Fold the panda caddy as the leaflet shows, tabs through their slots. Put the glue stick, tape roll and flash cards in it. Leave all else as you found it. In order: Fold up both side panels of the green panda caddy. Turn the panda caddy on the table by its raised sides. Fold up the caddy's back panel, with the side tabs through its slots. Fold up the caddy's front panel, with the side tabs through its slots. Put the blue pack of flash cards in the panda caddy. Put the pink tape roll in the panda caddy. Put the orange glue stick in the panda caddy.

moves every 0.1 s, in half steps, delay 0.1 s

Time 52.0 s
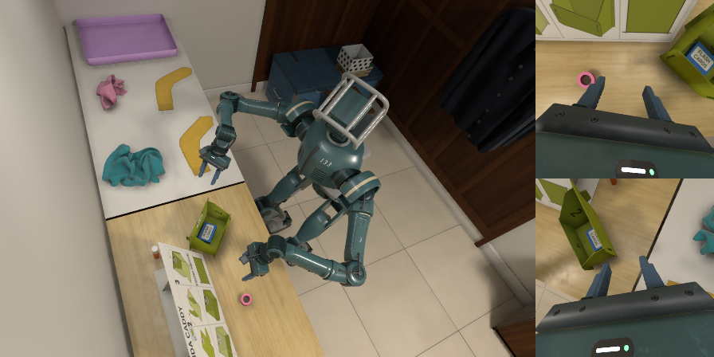C554 R487780433475587457414500550050e500760527 L534798346459590488473500596066e628768344

L559524426500480504500
L552520438500486504500
L540516452499492503500
L521510473
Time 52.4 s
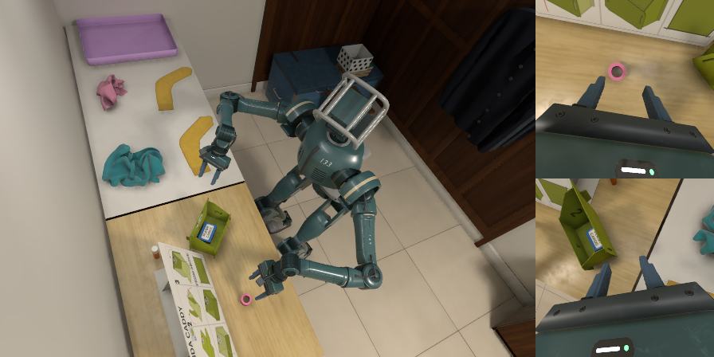C554 R487780433475587457414500550050e500759527 L545802333457589483463500593066e642768343

L507504490
hold
hold
L500500500
L497504499
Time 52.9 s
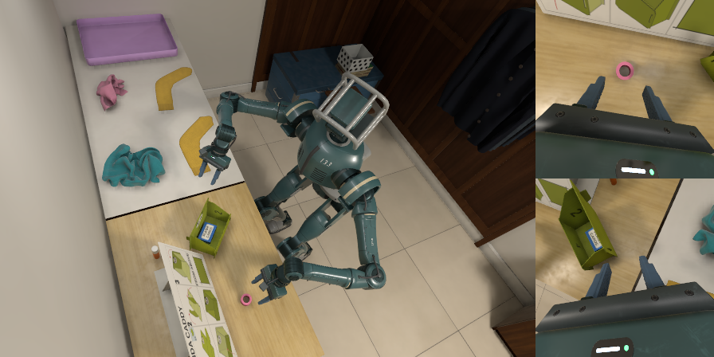C554 R487780433475587457414500550050e500759527 L546802332458589483463500593066e643768343

L487526495
L474550492
L469562489
L471562489
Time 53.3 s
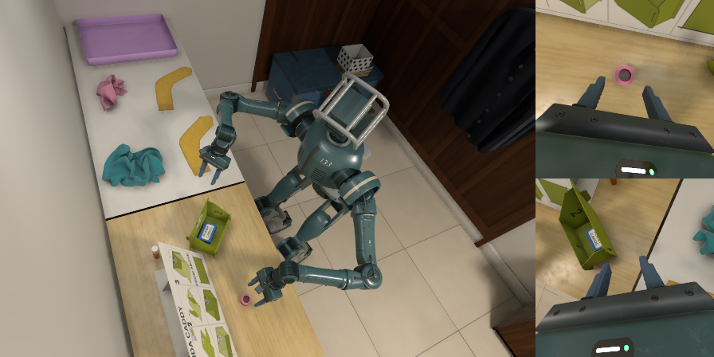C554 R487780433475587457414500550050e500759527 L541811330458589483463500593066e639771344

L476552491
L482538495
L489518496
hold
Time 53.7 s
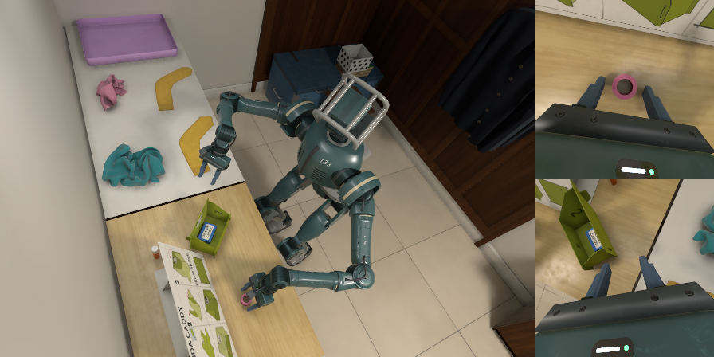C554 R487780433475587457414500550050e500759527 L537819328458589483463500593066e635775345

hold
L500500500500500500470
hold
hold
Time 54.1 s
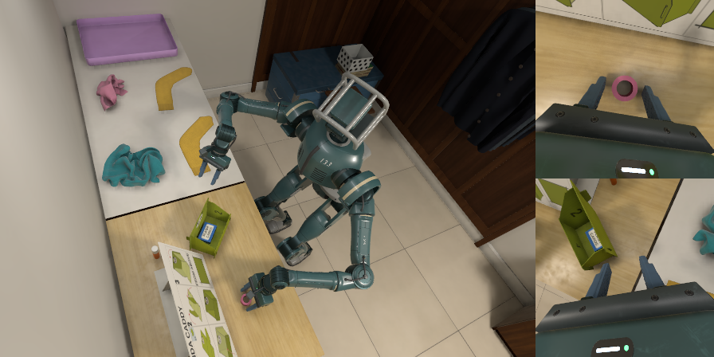C554 R487780433475587457414500550050e500759527 L537819328458589483463500593055e635775345

hold
hold
hold
L501494502
L499466503500500500495
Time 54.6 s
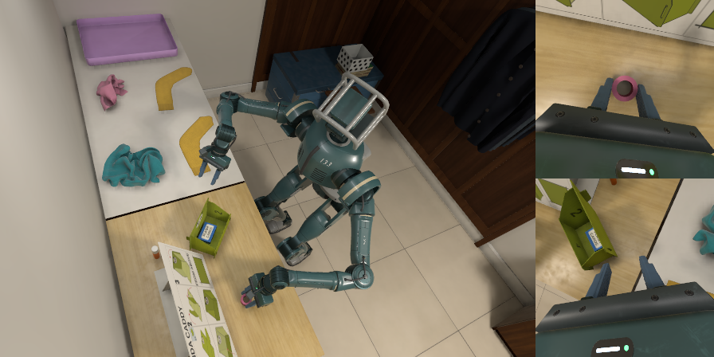C554 R487780433475587457414500550050e500759527 L537819328458589483463500593041e635775345

L496434506500502500500
L486412517500512500500
L477408532500520500500
L464422553500522500500
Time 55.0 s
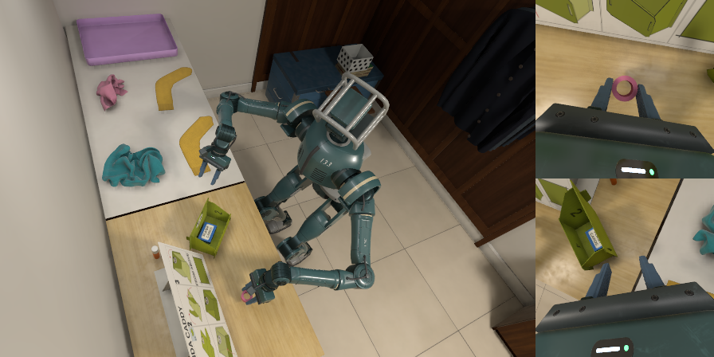C554 R487780433475587457414500550050e500759527 L535805331457589486468500595041e632770344

L452438571500522500500
L447456582500524500500
L444468586500524500500
L443474588500524500500
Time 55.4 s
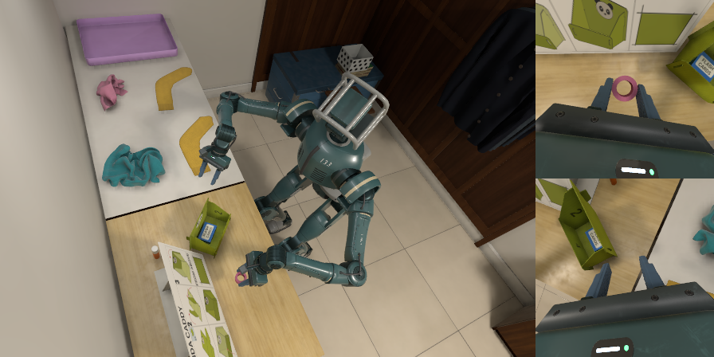C554 R487780433475587457414500550050e500759527 L526793346455589493484500599041e620768345

L443476588501522502500
L443478588501522502500
L443478588501522502500
L443480588500522500500
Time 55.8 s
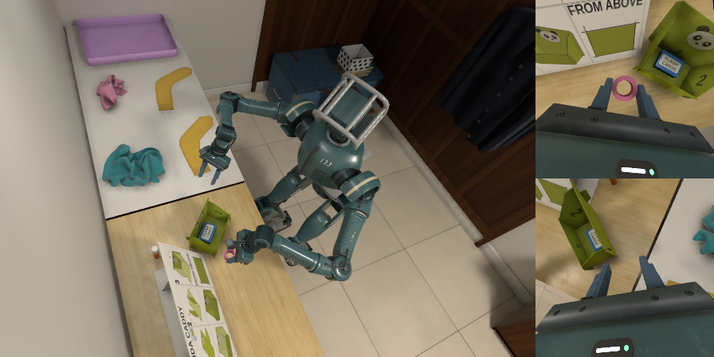C554 R487780433475587457414500550050e500759527 L513788365454589500501500600041e605766350

L443478588500524500500
L445478585500524500500
L448480582501520502500
L454484570501514502500
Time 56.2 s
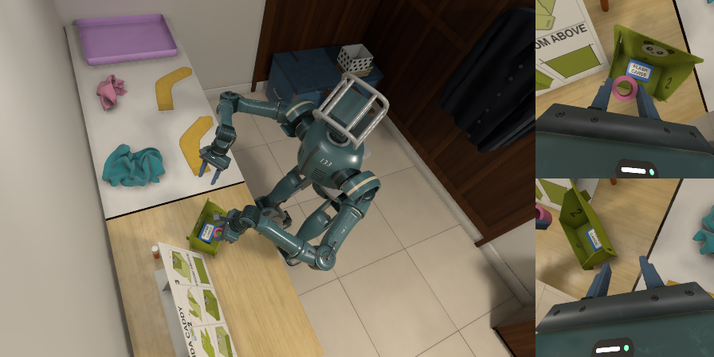C554 R487780433475587457414500550050e500759527 L500783386455589509519500598041e591763359

L463486555
L479490533500502500500
hold
hold
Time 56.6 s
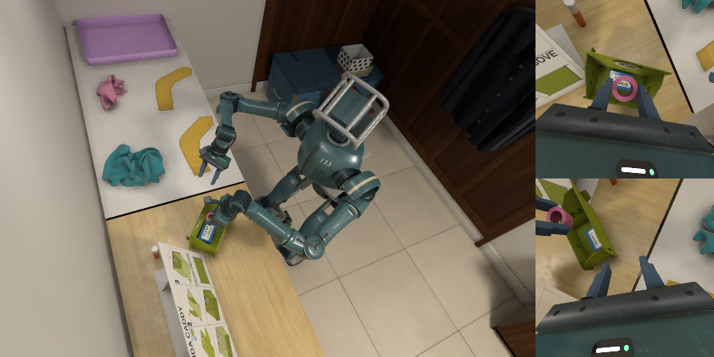C554 R487780433475587457414500550050e500759527 L495781393456589510523500597041e585761364

hold
hold
hold
L499500498
hold
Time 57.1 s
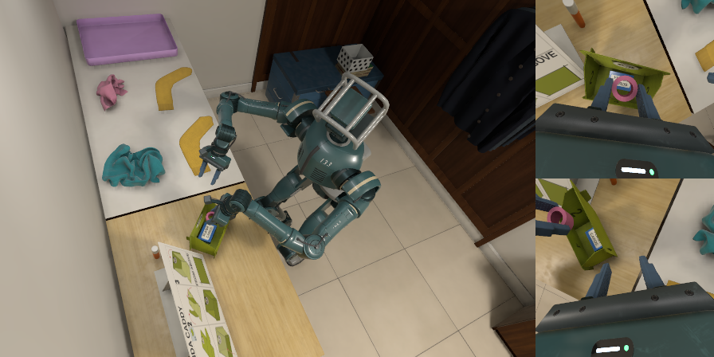C554 R487780433475587457414500550050e500759527 L495781393456589510523500597041e585761364

hold
L500500500
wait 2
L496534502
L492568501
L492594501
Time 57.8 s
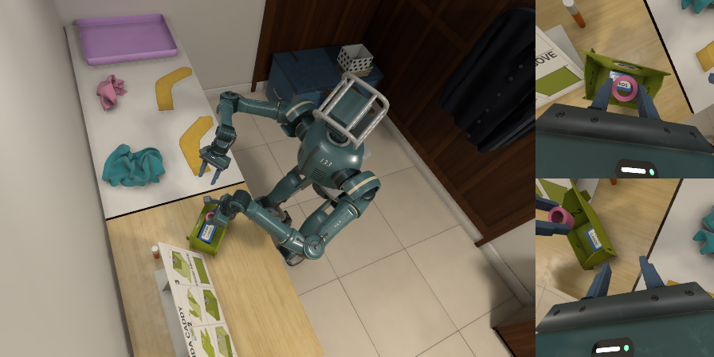C554 R487780433475587457414500550050e500759527 L495786393456589510523500597041e586764364

L492598501
L493596503
L495582502
L498562501
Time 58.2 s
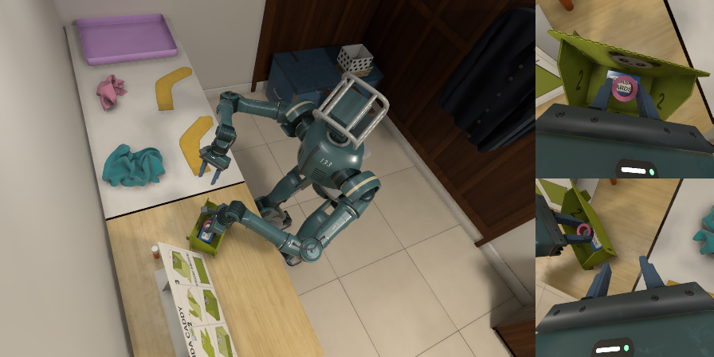C554 R487780433475587457414500550050e500759527 L493808394456589510523500597041e587774365

L498542501500500500511
L500522500
L501508502
hold
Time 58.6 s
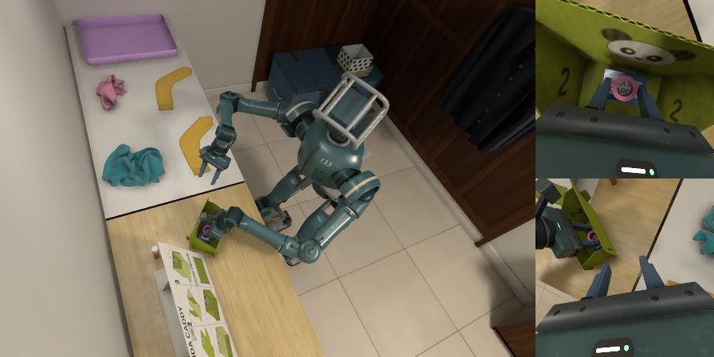C554 R487780433475587457414500550050e500759527 L492814394456589510523500597052e588776365

L500496500
L500476500
L500450500500500500496
L505430498
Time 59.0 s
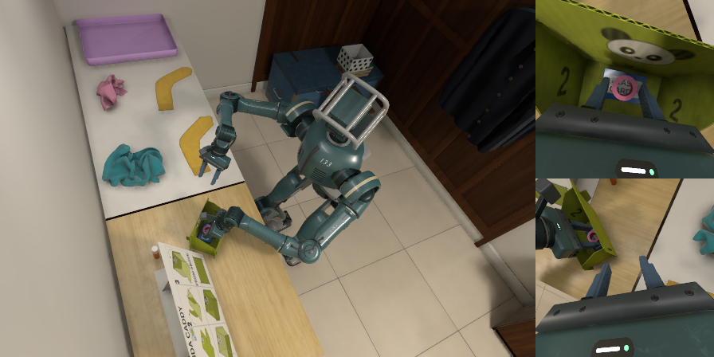C554 R487780433475587457414500550050e500759527 L493810394456589510523500597052e587774365

L515420494
L527412486500498500500
L539408479500494500500
L556420464500486500500
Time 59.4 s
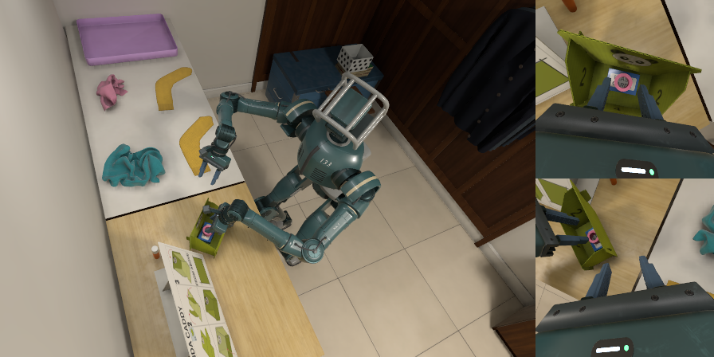C554 R487780433475587457414500550050e500759527 L497793392455589510522500598048e589766361

L571438452500476500500
L580462443501472502500
L586480436501470502500
L589492433500470500500
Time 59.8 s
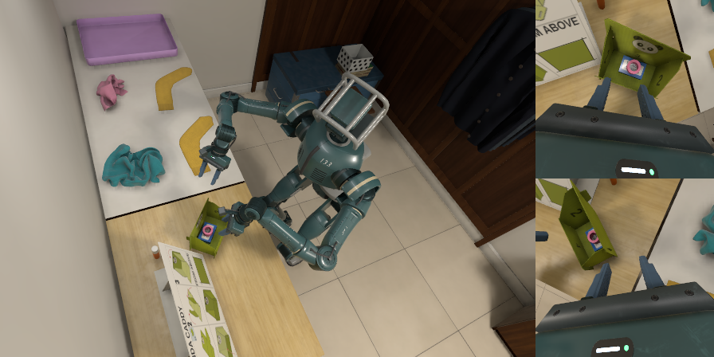C554 R487780433475587457414500550050e500760527 L512781382453588502505500600048e603763351

L589496433500470500500
L591500434500470500500
L591500434500470500500
L590498432500470500500
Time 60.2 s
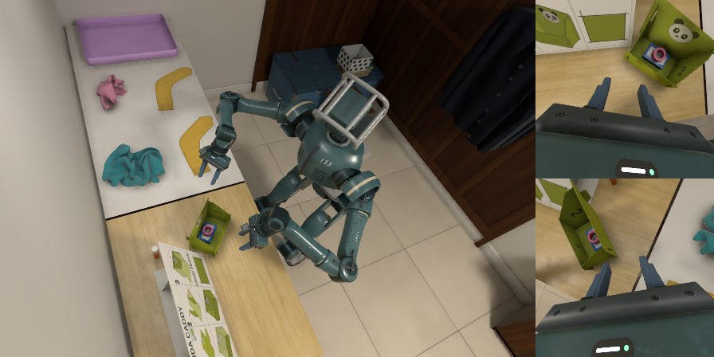C554 R487780433475587457414500550050e500760527 L531780367452588491483500598048e623763344

L590498432500470500500
L590498432498470501500
L589498435498472501500
L589498435500472500500
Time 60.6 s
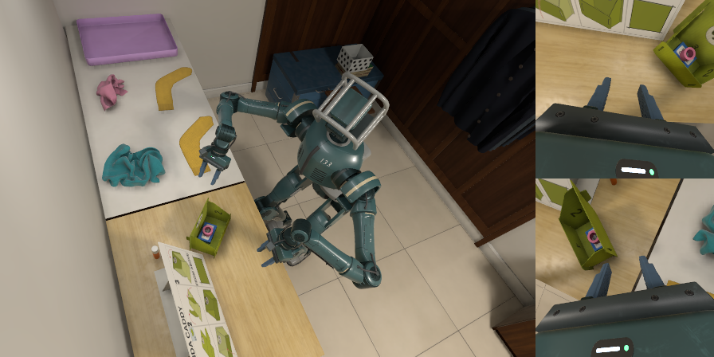C554 R487780433475587457414500550050e500760527 L553780352455587480459500591048e644762342

L586498436500472500500
L573498446500480500500
L559498459500490500500
L533498477
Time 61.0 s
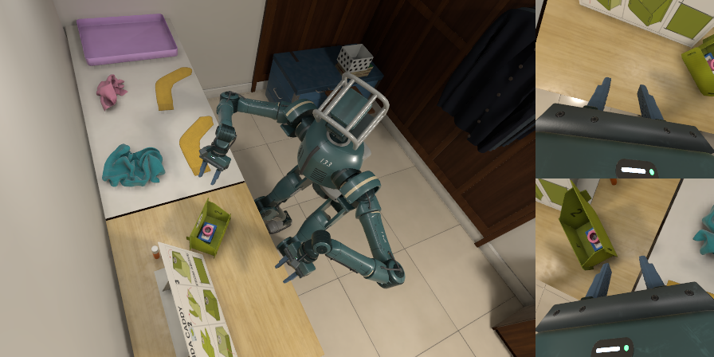C554 R487780433475587457414500550050e500760527 L568780340458587473446500584048e661758345

hold
L499500498
hold
hold
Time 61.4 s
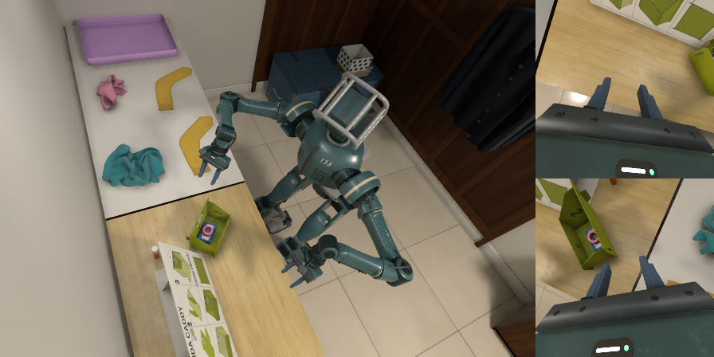C554 R487780433475587457414500550050e500759527 L570779339458587473446500584048e663758346

B500498498
B500494495
B500489491
B500484487
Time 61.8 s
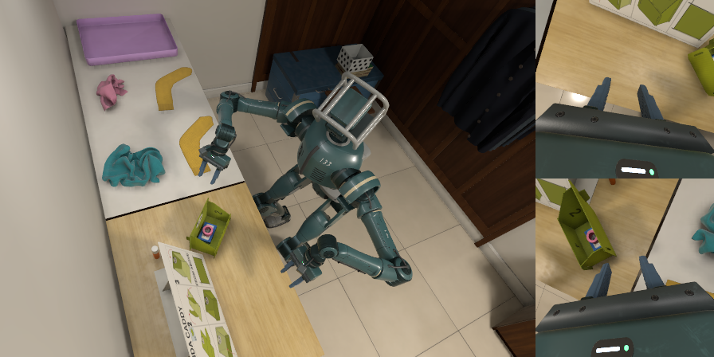C554 R486780435475587457414500551050e500759530 L568780341458587474447500585048e660758347

B499480484
B499477481
B499473479
B500470476
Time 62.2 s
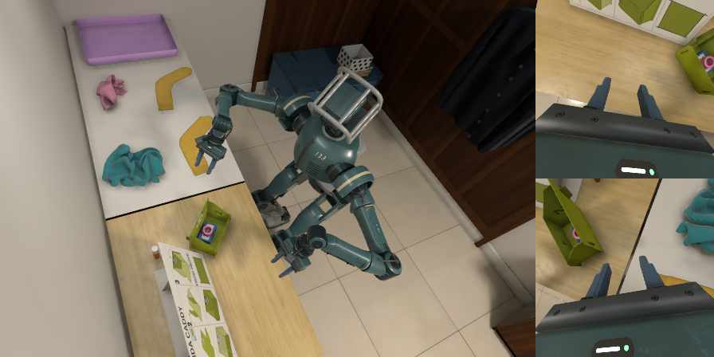C554 R479780452472587459417500556050e498759545 L555779353456587476452500588048e648758353

B500467474
B499464471
B499462470
B499462469
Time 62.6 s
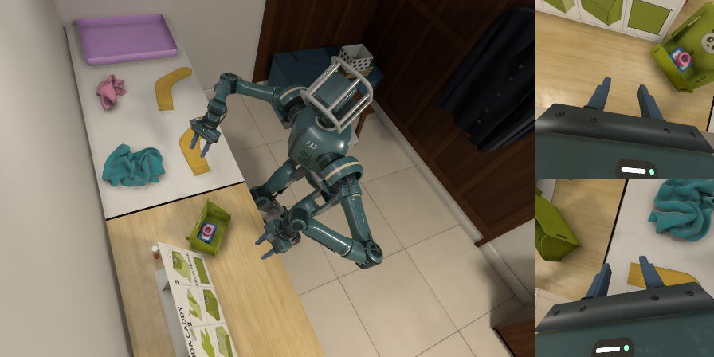C554 R470780476469587461422500563050e497759567 L537779371454587480460500591048e631758364

B499462469
B499462469
B499461470
B499462470
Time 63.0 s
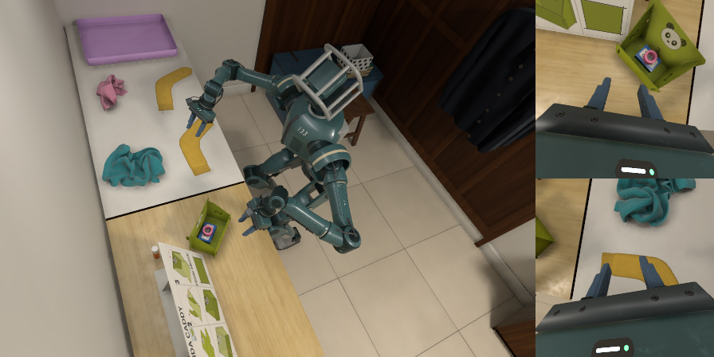C554 R462780504465587464428500570050e497759592 L520779393453587484468500595048e612758378

B499464472
B499467473
B499470476
B499473478
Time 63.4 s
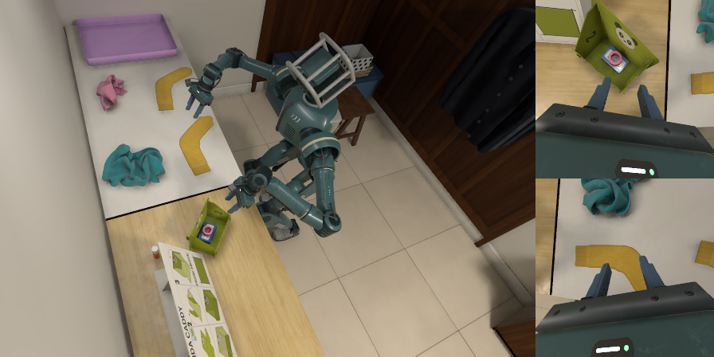C554 R458780529463587467434500575050e500760614 L507779414452587488476500597048e597758391

B500476481
B500479483
B500484487
B500489491
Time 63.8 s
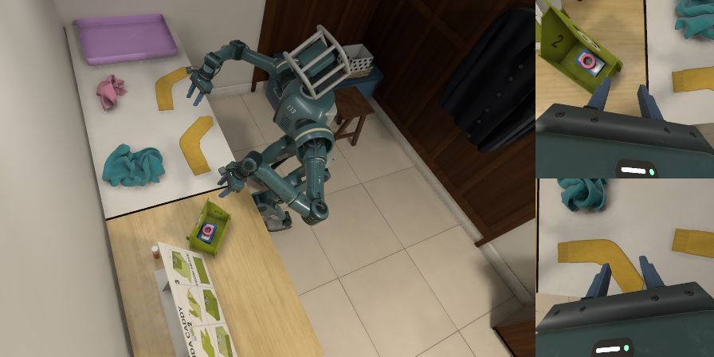C554 R456780543461587468437500578050e502760627 L500779426451587490480500598048e588758400

B500493495
B501496497
B508495494
B521489485
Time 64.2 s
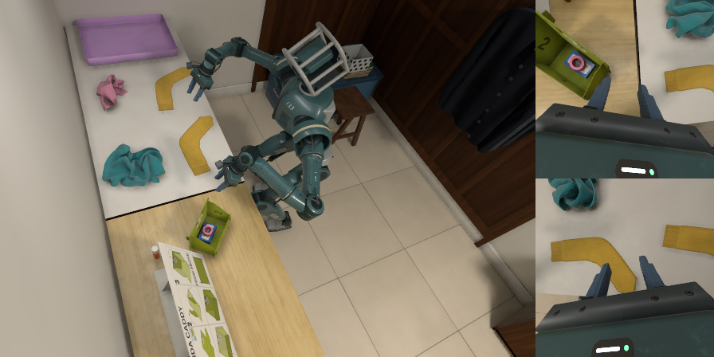C554 R456780548461587469439500579050e502760631 L497779430451587491482500598048e585758402

B535481476
B545475469
L499502503500500500500 B549472465
L500500500 B549472465
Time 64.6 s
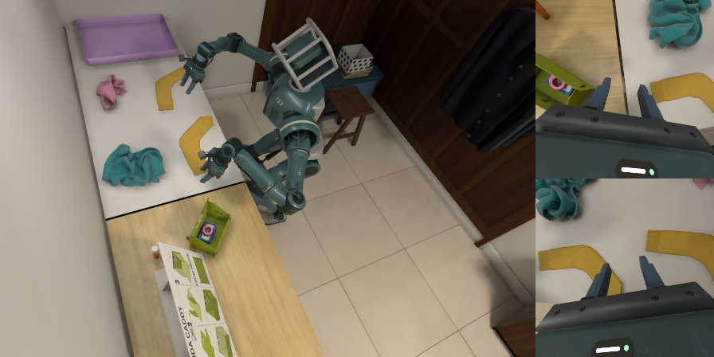C554 R438780566458587473446500584050e492759644 L469780446450587495490500600048e555758409

B545474468
B537479474
R502498499 B524486483
B510494493
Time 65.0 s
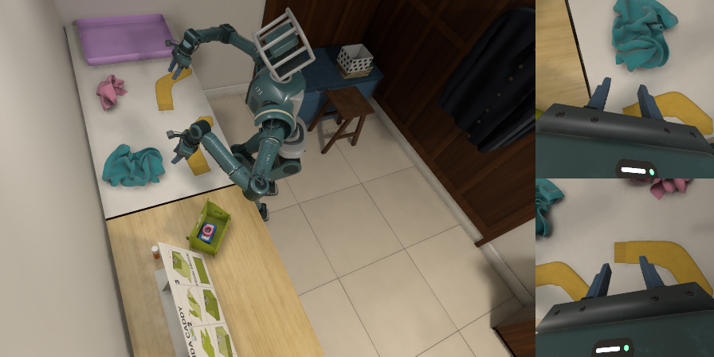C554 R423780585456587476453501588050e483759658 L444780462450587499498500600048e528758419

hold
hold
hold
hold
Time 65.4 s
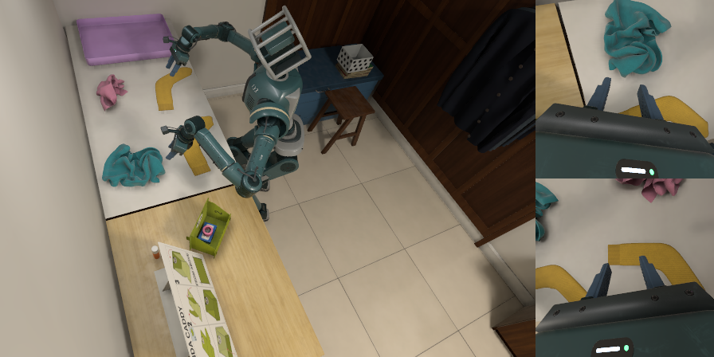C554 R423779585456587476453500588050e483759658 L445779462450587499498500600048e528757419

hold
L503500466500490500500
L504500429501480497500
L504500404501474497500
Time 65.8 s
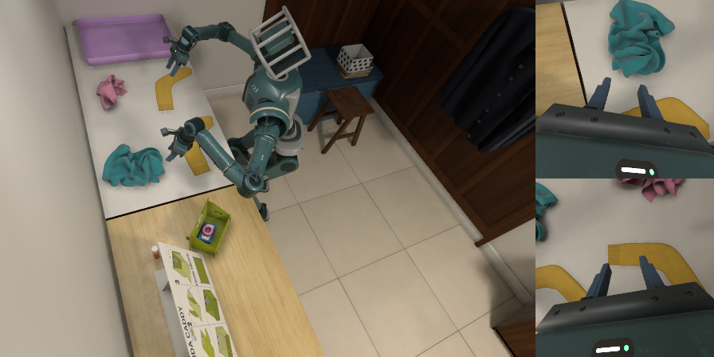C554 R423780585456587476453500588050e483759658 L445779455451587496491499600048e531756418

L505502397501470497500
L507502392501468497500
L507500392501468497500
L507500392499470498500
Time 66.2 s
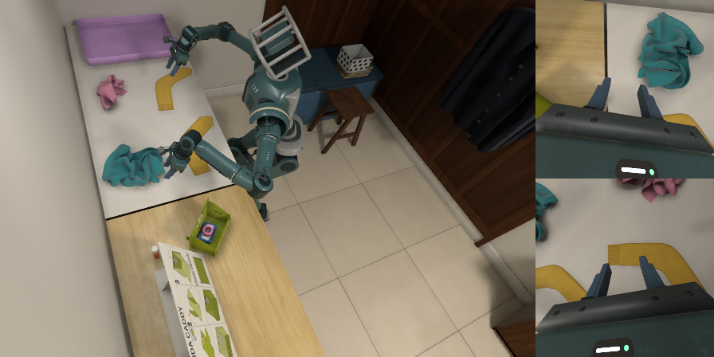C554 R423779585456587476453500588050e483759658 L446780430455588486467498594048e539754417

L507502392498470496500
L507502392500468496500
L507500392501468497500
L508500394499470498500
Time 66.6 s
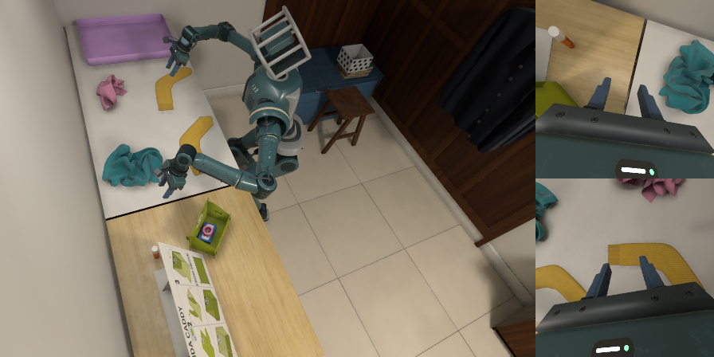C554 R423780585456587476453500588050e483759658 L448780410461589478449498586048e541753417

L507500392499470498500
L507506392501468497500
L508512394501468497500
L508522398498470496500
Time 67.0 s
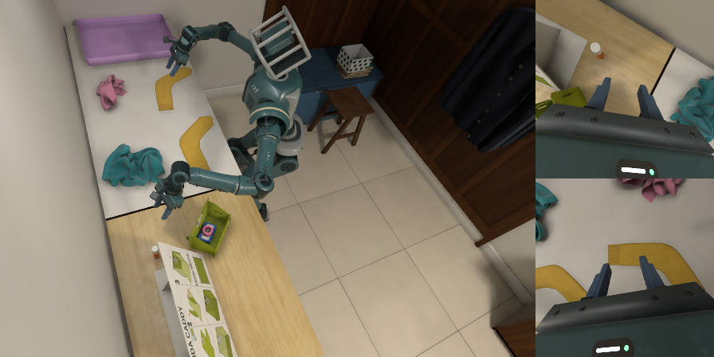C554 R423780585456587476453500588050e483759658 L450782385469590471429499570048e537755418

L506532410498472496500
L506538428499480498500
L503538446500490500500
L501524471498496501500
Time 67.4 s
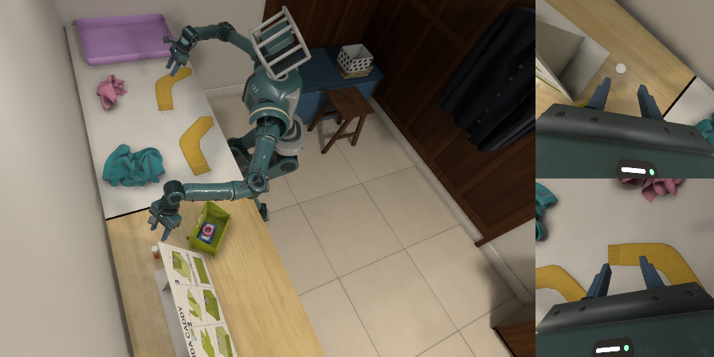C554 R423780585456587476453500588050e483759658 L451788371474591468421499561048e532757418

L499510492
hold
hold
L495524493500486500500
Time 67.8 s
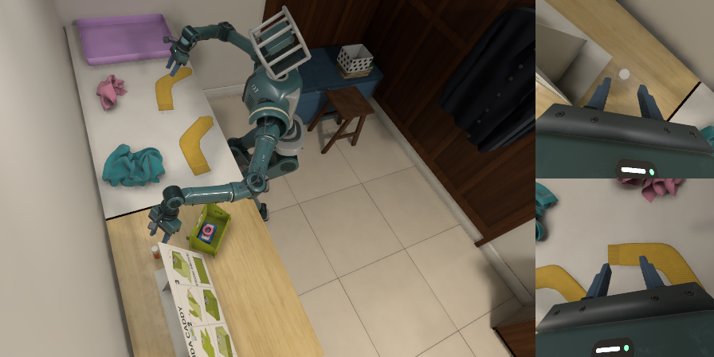C554 R423780585456587476453500588050e483759658 L451790370474591466420500560048e531758418

L490550487500472500500
L488564483499470498500e468516507
L489560481497476499500e473510508
L491550480498486501500e479510507
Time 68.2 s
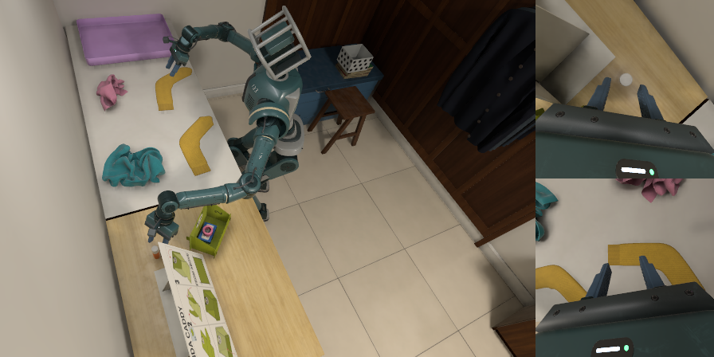C554 R423779585456587476453500588050e483759658 L448801367481591462411500545048e526760420

L493540484e483512505
L496524491
hold
hold
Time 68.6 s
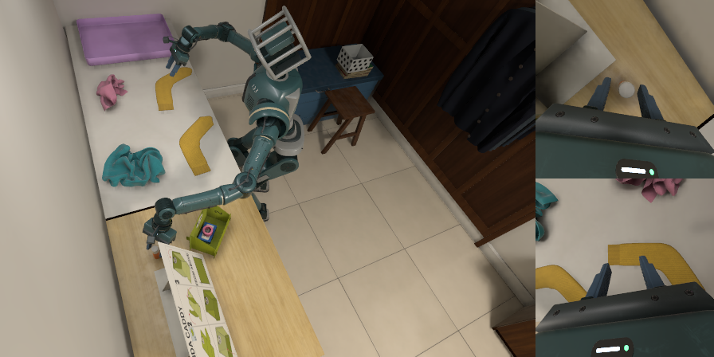C554 R423779585456587476453500588050e483760658 L447807365482591462410500543048e523762421

L500498500500500500470
hold
hold
hold
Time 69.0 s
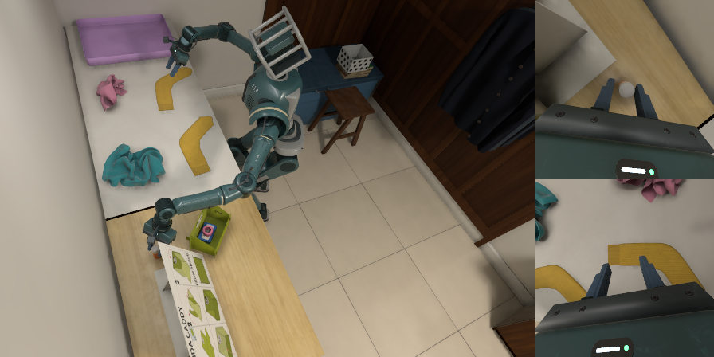C554 R423780585456587476453500588050e483760658 L447807365482591462410500543024e523762421

hold
hold
L500496500
L500466500500504500500
L498434501500508500500
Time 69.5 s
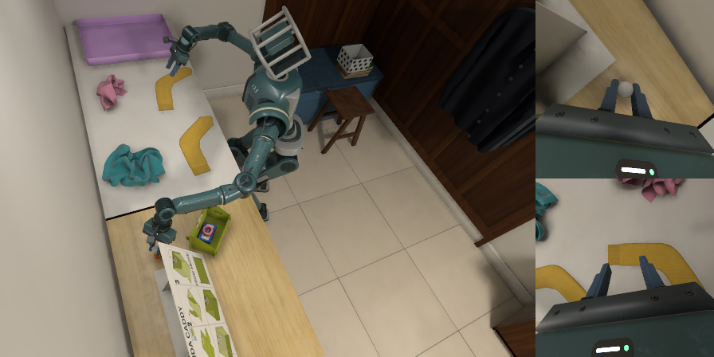C554 R423780585456587476453500588050e483760658 L447804365482591462410500544023e523761421

L496416502500520500500
L495414502500532500500
L495412502500538500500
L496412502500538500500
